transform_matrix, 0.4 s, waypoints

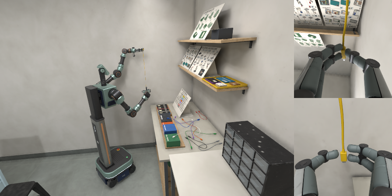R 654 -67 1113, 63 78 -6, 78 -63 0, 17, tips 0 -17 130, 12 16 131, -12 16 130. L 642 -71 1683, 71 -70 1, 70 71 0, 3, tips 0 12 145, 12 -9 147, -12 -8 147. Base. Camera -717 -1699 1800, 60 72 -35, 74 -66 -8
right matrix: 0.033 0.779 0.627 0.654 0.046 -0.628 0.777 -0.067 0.998 0.003 -0.056 1.113; gripper: 0.017; thumb: 0.000 -0.017 0.130; index: 0.012 0.016 0.131; middle: -0.012 0.016 0.130
left matrix: 0.007 0.702 0.712 0.642 -0.001 0.712 -0.702 -0.071 -1.000 0.004 0.005 1.683; gripper: 0.003; thumb: 0.000 0.012 0.145; index: 0.012 -0.009 0.147; middle: -0.012 -0.008 0.147
base: 0.000 0.000 0.000

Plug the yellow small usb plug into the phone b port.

right matrix: 0.033 0.779 0.627 0.655 0.046 -0.627 0.777 -0.067 0.998 0.004 -0.056 1.112; gripper: 0.005; thumb: 0.000 -0.012 0.130; index: 0.012 0.009 0.131; middle: -0.012 0.009 0.131
left matrix: 0.007 0.702 0.712 0.642 -0.001 0.712 -0.702 -0.071 -1.000 0.005 0.006 1.683; gripper: 0.000; thumb: 0.000 -0.001 0.139; index: 0.012 0.002 0.142; middle: -0.012 0.002 0.142
